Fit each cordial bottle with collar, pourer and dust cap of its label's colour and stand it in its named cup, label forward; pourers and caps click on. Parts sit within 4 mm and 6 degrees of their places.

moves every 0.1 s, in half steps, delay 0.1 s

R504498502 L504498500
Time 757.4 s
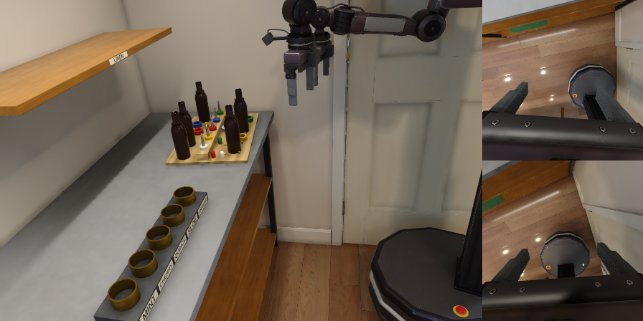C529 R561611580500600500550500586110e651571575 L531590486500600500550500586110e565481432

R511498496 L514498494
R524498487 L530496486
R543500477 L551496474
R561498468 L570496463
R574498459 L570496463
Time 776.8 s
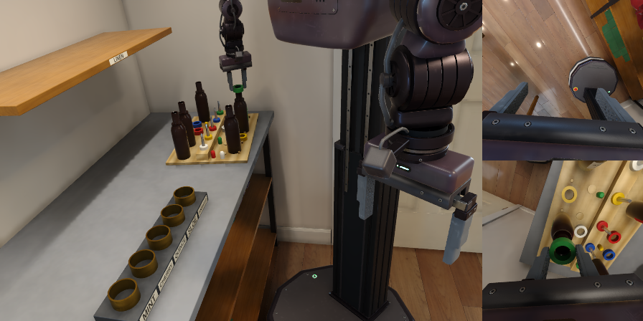C529 R484613587498600507404500472041e497470569 L544589344500600500439500579110e612494348

R503532499
R501532498
R502524501500500500515
R502512501
hold
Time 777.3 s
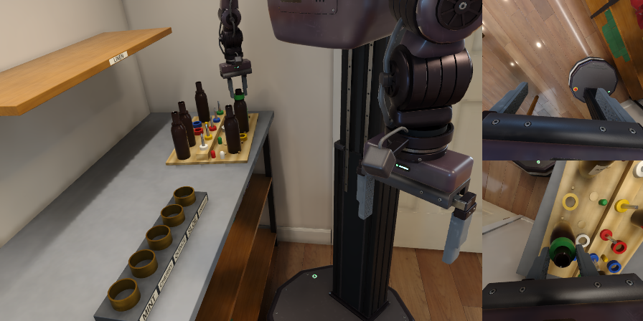C529 R484620587501600500404500472041e493477571 L544589344500600500439500579110e612494348

hold
hold
hold
R502480501
R502460501
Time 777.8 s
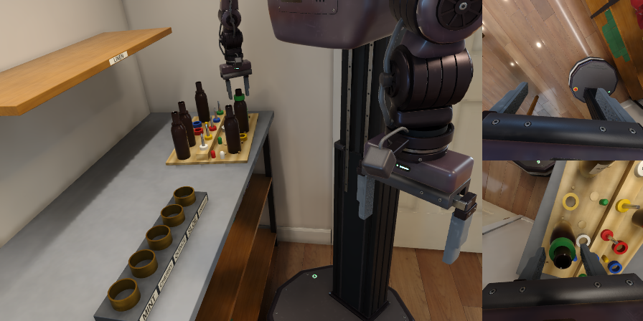C529 R484620587501600500404500472056e493478571 L544589344500600500439500579110e612494348

R506452505502500501500
R511454514504498502474e525462486
R519464543507496504500
R521478575512496504500
R503490602515494505500
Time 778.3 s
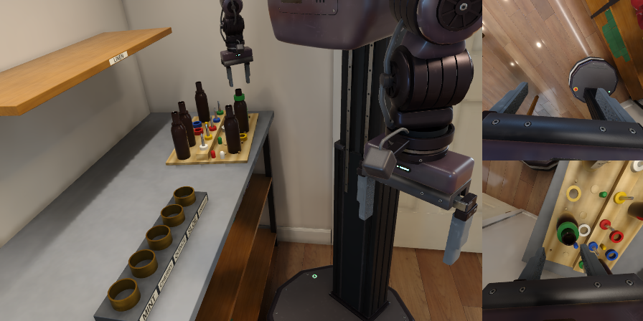C529 R487609594499600504405500470056e498468568 L544589344500600500439500579110e612495348

R476498615519492507500
R448506608519492507500
R427516591519492507500
R413536566519492507500
R415550540517492506500e462566514
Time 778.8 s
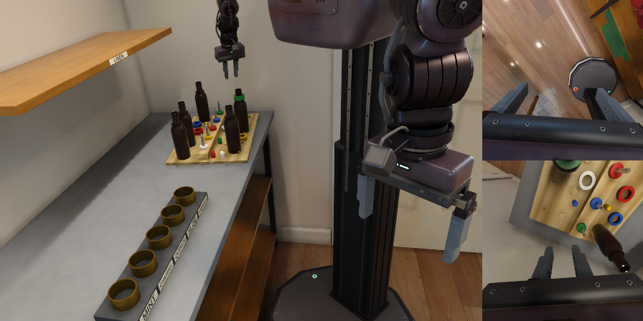C529 R475611621492598520407500463030e494476571 L544589344500600500439500579110e613495348

R440548517
R469540504505498503500
R484534501505498503500e497534505
R485530499505498503500e537540516
R487530500504500502500e576552522
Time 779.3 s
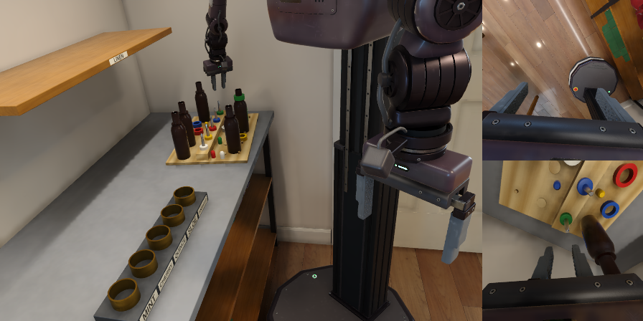C529 R462623625488595527408500460030e487489573 L544589344500600500439500579110e612494348

R493538496502500501500e590574521
R498546495e579584508
R498536495e544564502
R500516496e516526499
Re504506500
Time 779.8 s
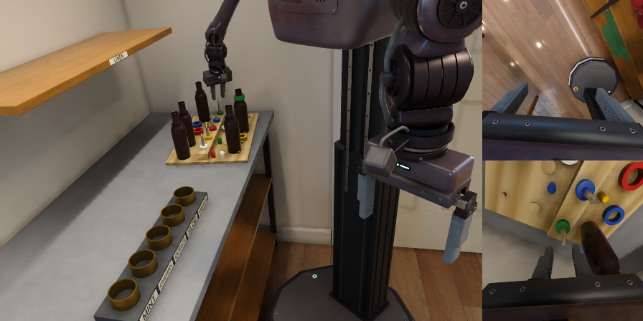C529 R460633625488595528409500460030e506507577 L544589344500600500439500579110e612494348

hold
hold
R500506500e504516500
R496522498e515540496
R498540499e522566491
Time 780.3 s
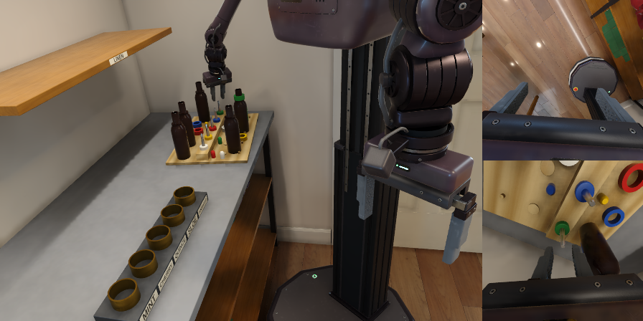C529 R460634624488595528409500460030e507509576 L544589344500600500439500579110e612494348

R500552500e521582484
R503548499e516572481
R501536498e505550485
R503520499e502528492
Re502510496
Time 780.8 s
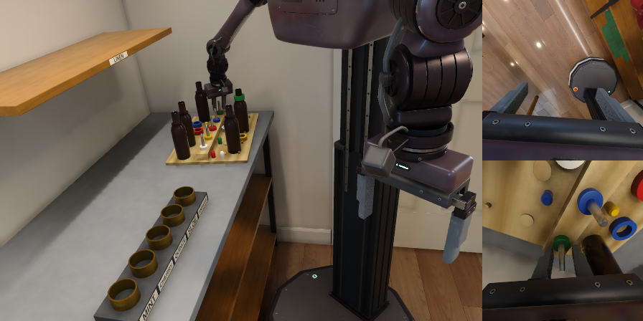C529 R460646624488595528408500460030e511526573 L544589344500600500439500579110e612494348

hold
R500498500500500500470
hold
hold
R502498501
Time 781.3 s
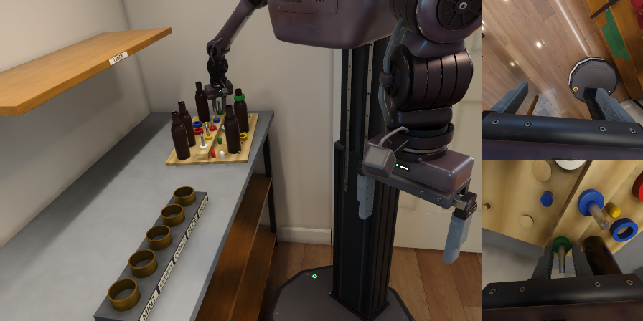C529 R460646624488595528409500460030e511528572 L544589344500600500439500579110e612494348

hold
hold
hold
hold
R501474498
R501446498
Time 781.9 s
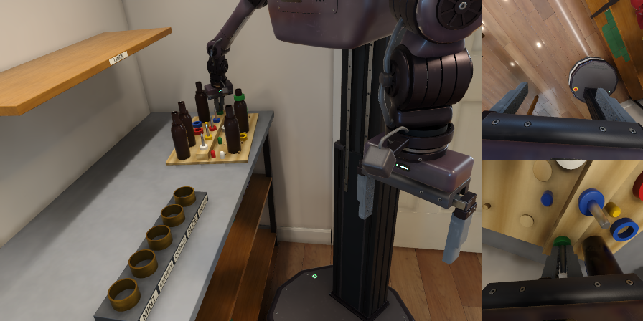C529 R460646624488595528409500460011e511528572 L544589344500600500439500579110e612494348

R504414496499504502500
R509390491499510502500
R518376482500520500500e538410508
R527378469500534500500e525394504
R539390448500556500500e513388497
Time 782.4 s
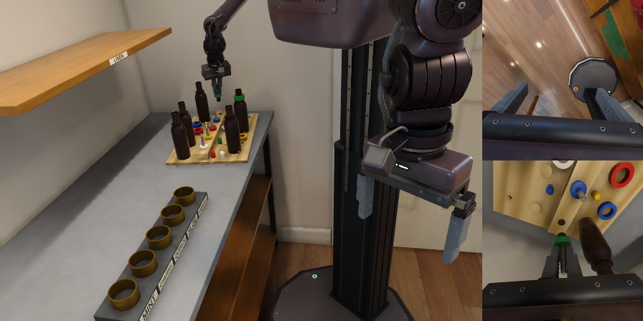C529 R461622622490595529406500467011e521509575 L544589344500600500439500579110e612494347

R550408431498572499500e498390490
R557434421498582499500e481406488
R560460416498588499500e462418487
R562480412500590500500e453432487
R563494415498588499500e453448487
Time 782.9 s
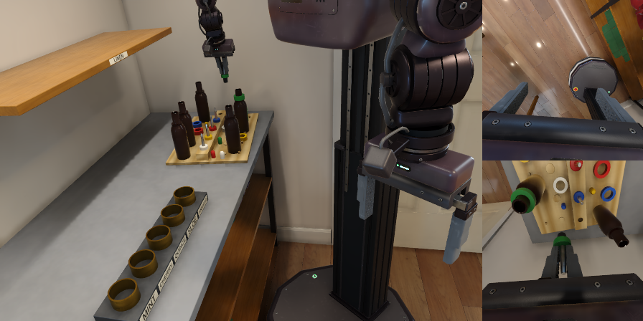C529 R474600603509595529405499532011e519481573 L544589344500600500439500579110e612494348

R549504433498570499500e462468492
R534508454498548499500e469484496
R519508476498526499500
R510504494500510500500
hold
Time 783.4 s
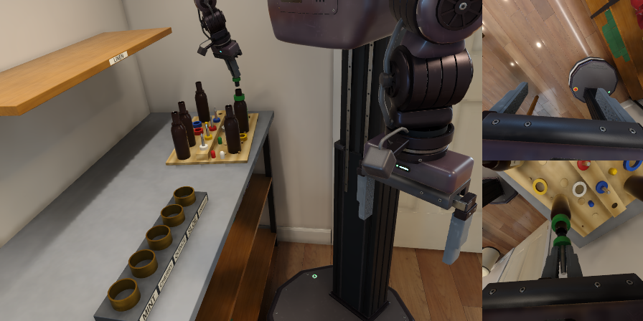C529 R485600588524595520437500577011e510473571 L544589344500600500439500579110e612494348

hold
hold
hold
R499504502
R499512502
R502524501
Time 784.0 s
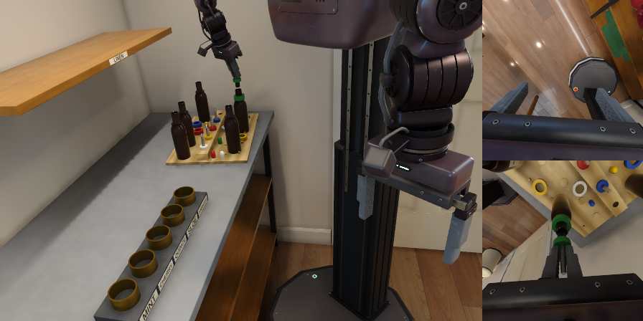C529 R485601588524595520437500578011e510474571 L544589344500600500439500579110e612494348

R502530501
R502520501
R502506501
R502500501
hold
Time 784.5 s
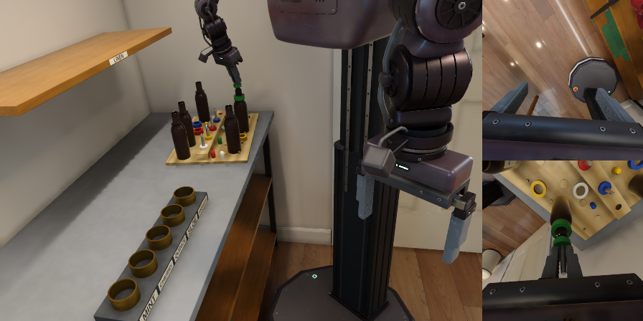C529 R485606588524595520437500578011e507477572 L544589344500600500439500579110e612494348

R503502499
R503514499
R504526500
R502526501
R503522499
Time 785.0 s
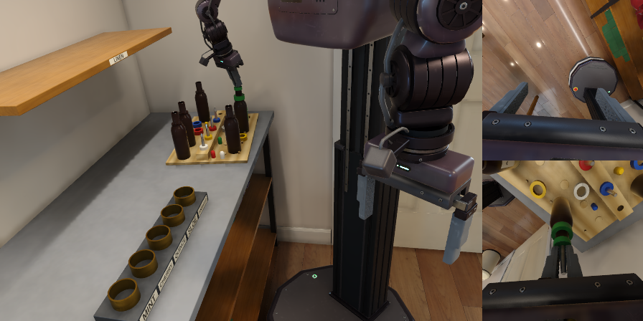C529 R485609588524595520437499578011e506479573 L544589344500600500439500579110e612494348

R503526499
R502530501
hold
R500528500
R500516500
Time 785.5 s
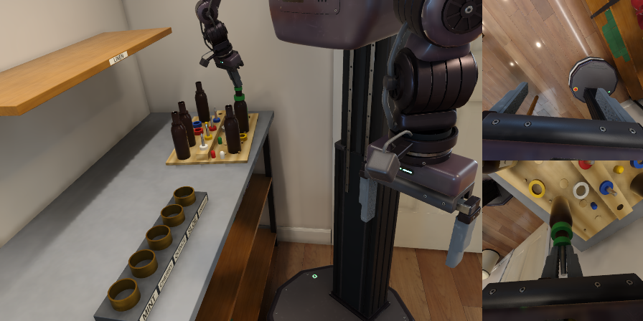C529 R485609588524595521437498578011e504479573 L544589343500600500439500579110e612494348

R500504500
R502492501
R503484499
R503484499
hold
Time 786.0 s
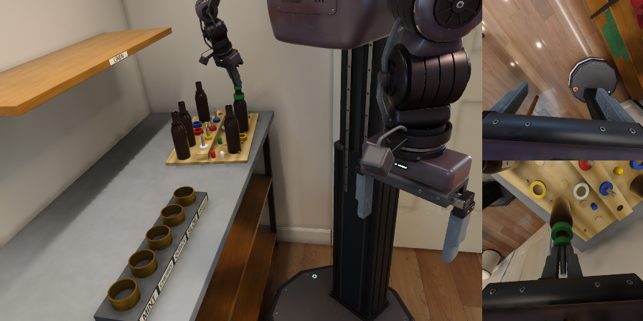C529 R485608588524595519437500578011e506478572 L544589345500600500439500579110e612494348

hold
hold
hold
R502508501
R503516499500500500520
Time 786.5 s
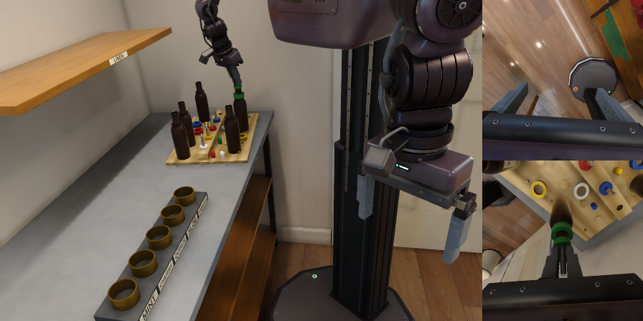C529 R485608588524595520437500578011e506477572 L544589344500600500439500579110e612494348

hold
R503502499
R503502499
hold
hold
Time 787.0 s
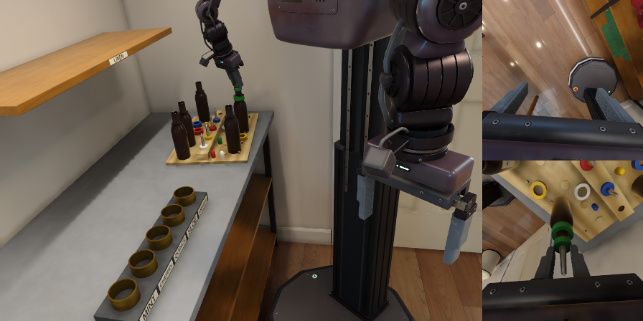C529 R485610587524595520437500578031e505478573 L544589344500600500439500579110e612494348

hold
hold
R502478501e515490496
R502456501e527476491
R504440500e524458483
R502436496499502502494e510444476
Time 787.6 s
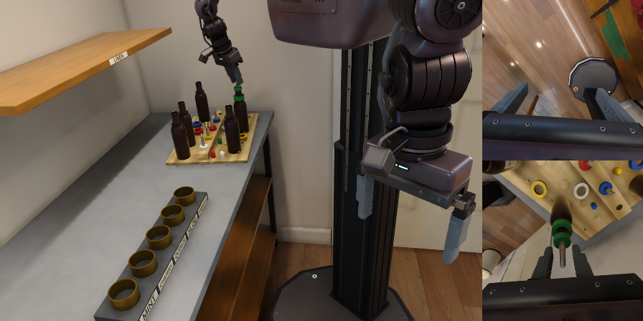C529 R485605587524595520437500578031e508476572 L544589344500600500439500579110e612494348

R487450485496514504500e498452477 Le503506499
R471472468493530510500e494474486
R454498450489546517500
R439522438488558523500
R437552437490560524500
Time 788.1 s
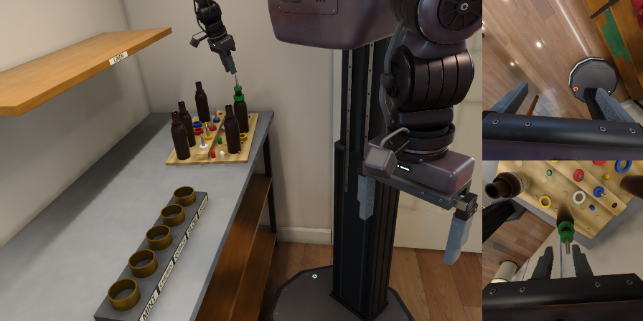C529 R479595580520597510455500589025e509467568 L544589344500600500439500579110e613495348

R445578445494554521500
R456598458498542517500
R468608470498530513500
R479612480499520511500e448578514
R487606487501512507500e447574507
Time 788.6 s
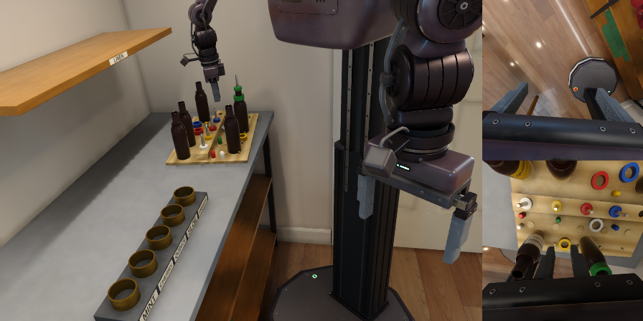C529 R465617567504600500499500600025e503486575 L544589344500600500439500579110e613495348

R495580493500506504500e453556501
R501552498501504503500e468536497 Le498500499
R503540499e461522494
R499538502e428510482
R498538504e389498462
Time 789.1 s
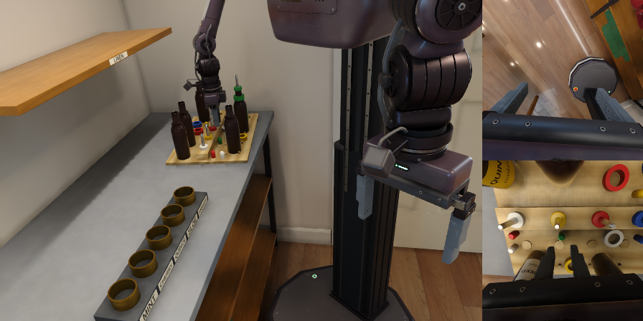C529 R462638565501600500506500600025e491499575 L544589344500600500439500579110e613495348

R501542498500502500500e385510453 Le500498500
R505544494e409526454
R504526497499500502500
R504508500
hold
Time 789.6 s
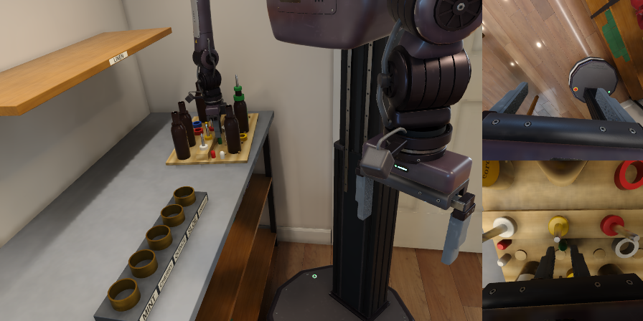C529 R462649564500600500506500600025e466503565 L543589344500600500439500579110e613494348

R504498502
R502500501
R500512500
R498524499
R500528500
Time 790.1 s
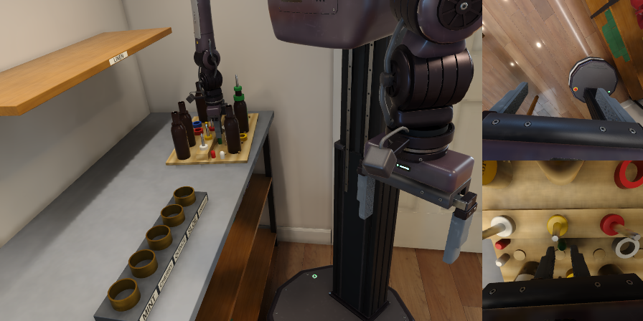C529 R462650565500600500506500600025e464504564 L544589344500600500439500579110e613494348

R502522501
R504512502
hold
hold
R503498499500500500476
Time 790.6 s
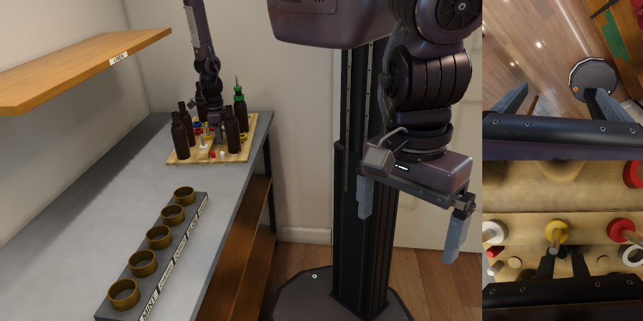C529 R462655565500600500506500600025e459510559 L544589344500600500439500579110e613495348

hold
hold
R502500501
hold
hold
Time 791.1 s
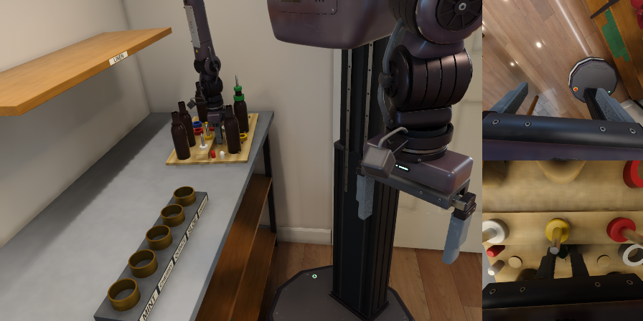C529 R462655564500600500506500600016e459510559 L544589344500600500439500579110e613495348

hold
hold
R502474501
R503446499e549444540 Le497498501
R504414502e566418542
R507388508500496500500e572396534
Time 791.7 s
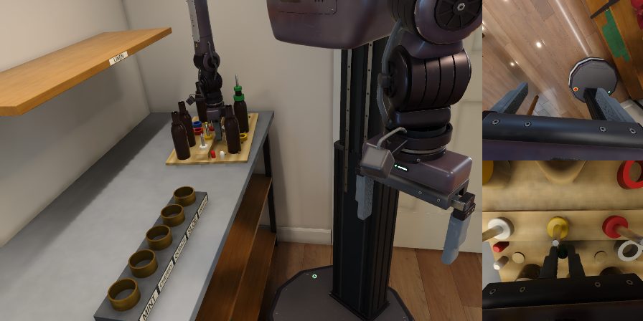C529 R462649564500600500507500600015e464504564 L544589344500600500439500579110e613495348

R509374509500490500500e584388524
R513372511500486500500
R519372516498480499500
R528376525498470499500
R539386538499458502500
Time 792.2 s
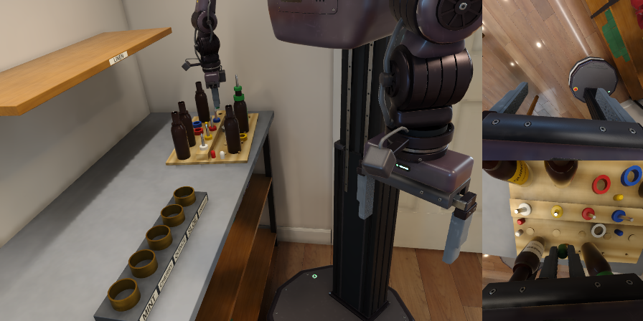C529 R465616568500600500496500600015e487474568 L544589344500600500439500579110e613495348

R553398551500444500500
R565426566498430499500e506430447
R572456572498424499500e456460453
R557484560500438500500e439490474
R538504541500458500500e449512495
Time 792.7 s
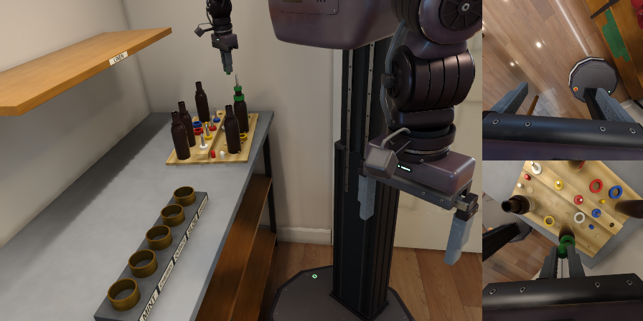C529 R480592582500600500443500582015e492452555 L544589344500600500439500579110e613495348

R520508523500478500500e472514502
hold
hold
hold
hold
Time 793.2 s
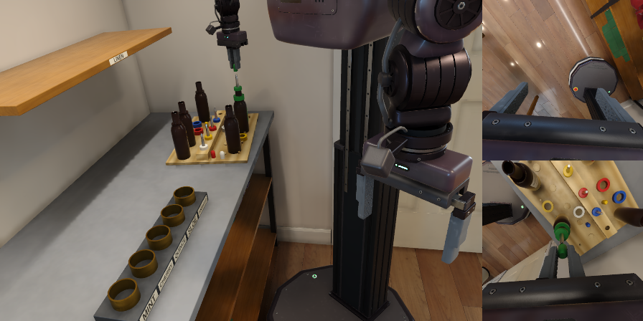C529 R484593588500600500428500569015e485454555 L544589344500600500439500579110e613495348

hold
R500508500
R499516497
R501522498
R503526499
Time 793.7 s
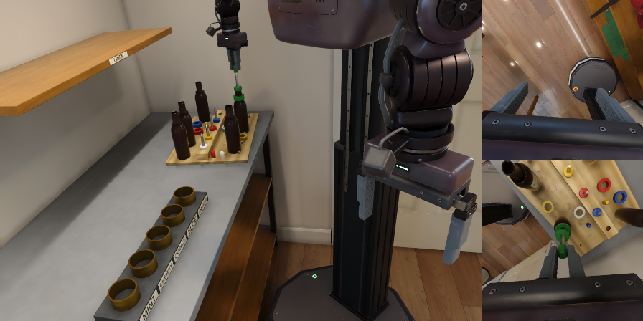C529 R484594587500600500428500569015e485455555 L544589344500600500439500579110e613495348

R502528501
R502526501
R502520501
R501518498
R501522498
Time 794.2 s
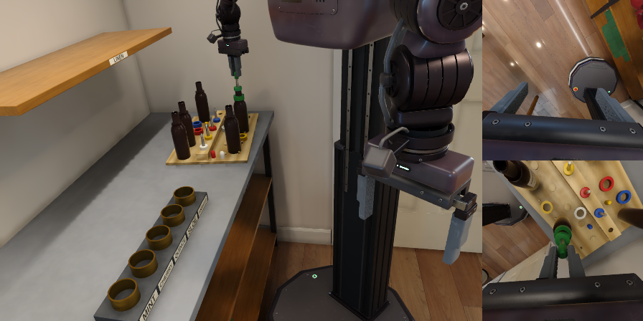C529 R484600587500600501428500569015e483460559 L544589344500600500439500579110e613495348

hold
R500514500
R500504500
R500496500
R500488500
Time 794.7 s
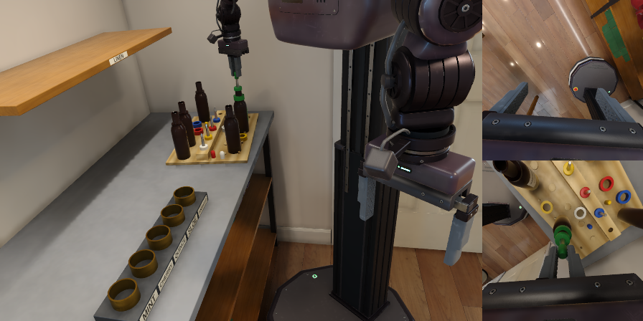C529 R484600587500600501428499569015e483460559 L544589344500600500439500579110e613495348

R503486499
hold
hold
hold
hold
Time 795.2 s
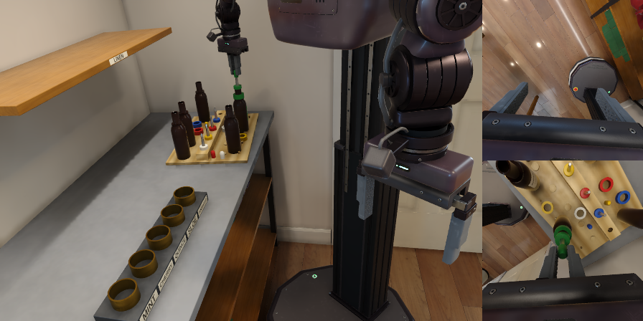C529 R484598587500600500428500569015e484458558 L544589344500600500439500579110e613495348

R503504504
R504510504500500500535
hold
hold
hold
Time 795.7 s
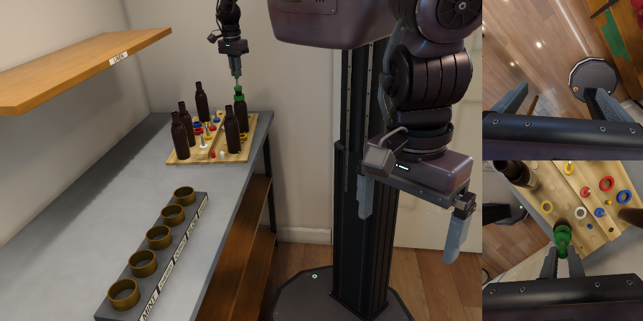C529 R484600587500600500428500569016e483459559 L544589344500600500439500579110e613495348

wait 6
R504500502
hold
hold
hold
R502482501
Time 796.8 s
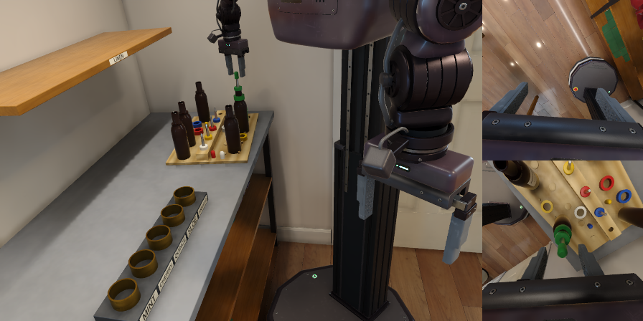C529 R485600587500600500428500569050e483459559 L544589344500600500439500579110e613495348

R503466504496498503500
R504460513492490507500
R506462523486480511500
R508474533481474515500
R509490536478470518500
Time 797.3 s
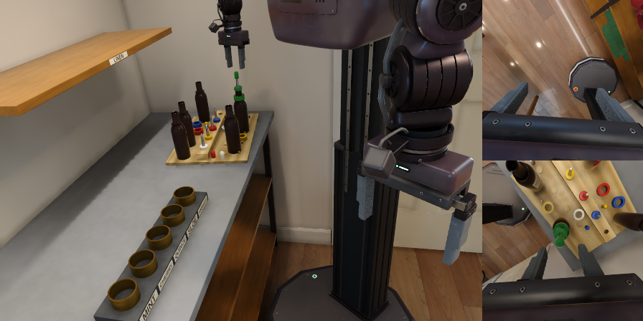C529 R485592590496600494423500563050e486455556 L544589344500600500439500579110e613495348

R508504529480476513500
R506508519487484507500
R503506508494492504500
hold
hold
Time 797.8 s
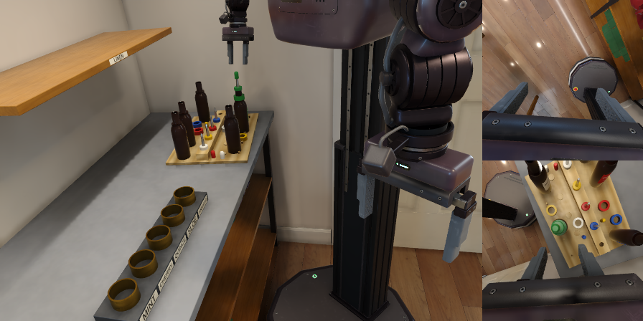C529 R487592596489597478412500548050e491462563 L544589345500600500439500579110e613495348

hold
hold
hold
B503503500
B511509500
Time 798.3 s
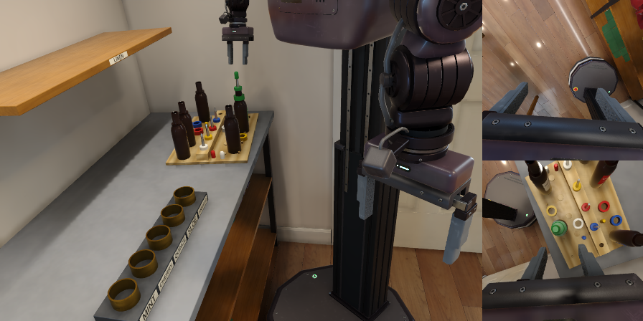C529 R486592596489597479412500548050e491462563 L544589344500600500439500579110e613495348

B520516500
B521517500
B512510500
hold
hold
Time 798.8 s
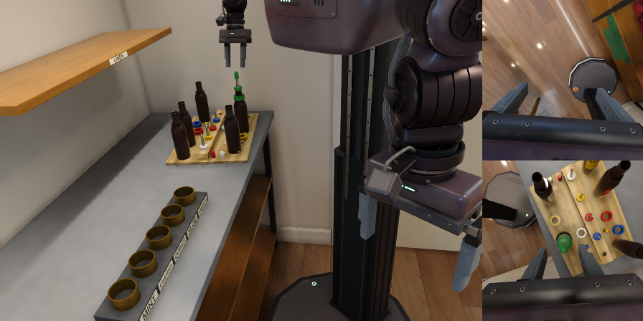C529 R484591585489597479412500548050e489461553 L541590333500600501439500579110e610495338

hold
hold
hold
hold
hold
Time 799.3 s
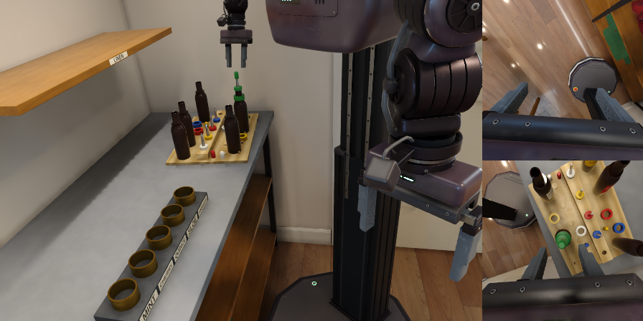C529 R485592588488597478412500548050e489462554 L542588337500600499439500579110e610495339

hold
hold
R504518509
R504538509
R501554503
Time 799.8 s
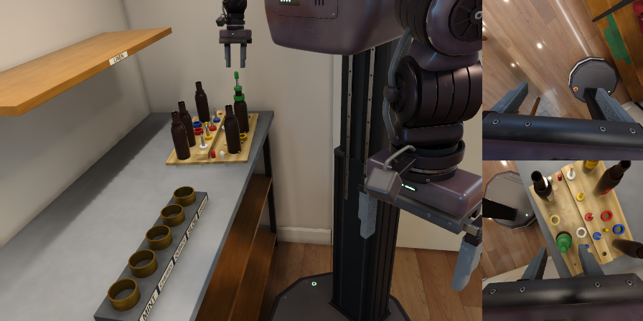C529 R484593587489597479412500548050e489463554 L542589335500600500439500579110e610495338

R500562500 L501500498
R500566500e518548527
R500562500e559542530
R502546501e569532523
R506528501e551524514
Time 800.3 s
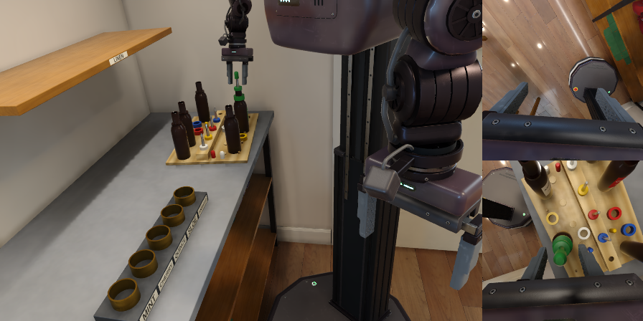C529 R484610587488597478412500548050e495475562 L542589335500600500439500579110e610495338

R504514500e526512506
Re506504501
hold
R501498498500500500460
R503498499500500500460
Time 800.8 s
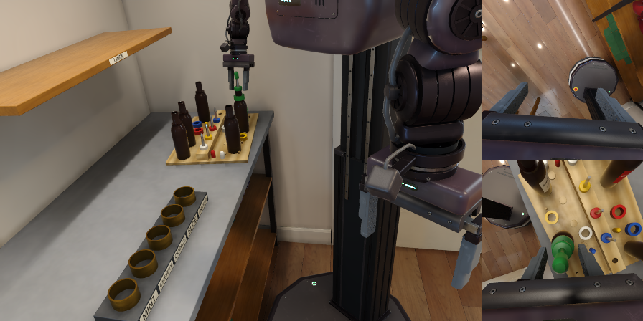C529 R484614587489597479412500548050e502478563 L542589335500600500439500579110e610495338

R502500501500500500460
R502500501
hold
R503498499500500500464
hold
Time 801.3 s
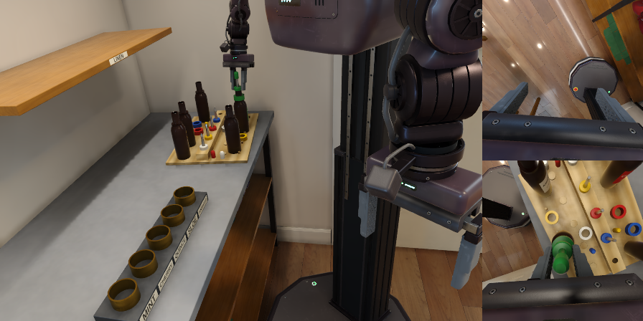C529 R485614587489597479412500548030e501478563 L542589335500600500439500579110e610495338

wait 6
R500498500
hold
R501498498
hold
hold
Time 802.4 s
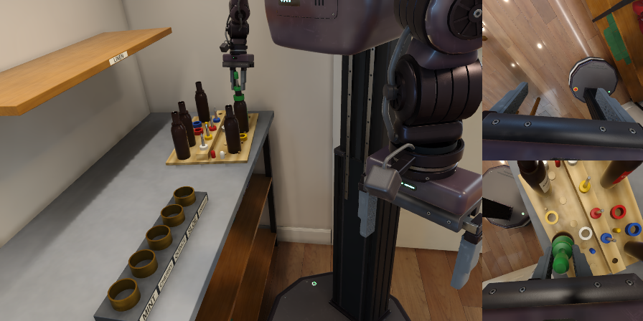C529 R484614587489597479412500548029e501478563 L542589335500600500439500579110e610495338

hold
R501480498
R497460496
R488440487500502500500
R478428473499504502500
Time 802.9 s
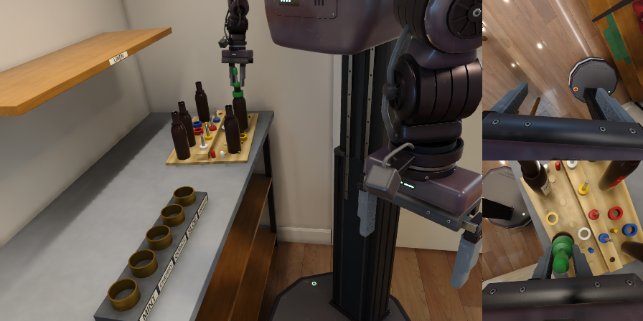C529 R484608587489597479412500548029e501475562 L542589335500600500439500579110e610495338

R462428452499506502500
R446436433500508500500e474434458
R440450419500508500500e443440453
R439464411497508501500e454452459
R438474409497510501500e480466468
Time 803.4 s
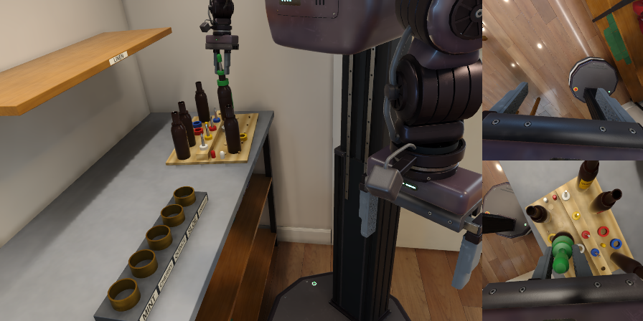C529 R471592570487597480416500554029e496457551 L542589335500600500439500579110e610495338

R438478409499510502500e497474474
R444484407499510502500
R446488406500510500500
R445490403500510500500
R445494401497508501500
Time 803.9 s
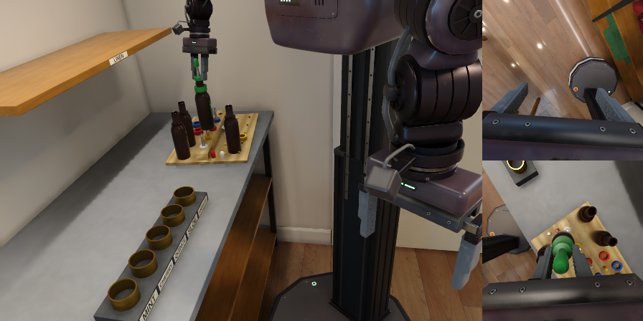C529 R454588544485597482421500562029e493450545 L542589335500600500439500579110e611495338

R446496402497508501500
R448498402499510502500
R451498402499510502500
R452498400497510501500
R452498400500510500500
